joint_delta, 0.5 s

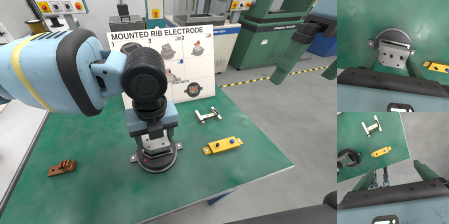R joints 154 61 -84 111 -60 115 -122, 397 -310 267, 0 0 -100, 0 -100 0, 110. L joints 135 14 -93 108 102 -86 -79, 411 -4 76, 0 -1 -100, 14 -99 1, 72. Torso joints 344. Base. Head -8 46. Camera 215 -12 395, 69 -10 -72, -15 -99 0

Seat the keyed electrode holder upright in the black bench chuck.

L488499493500491505500490 B500500500
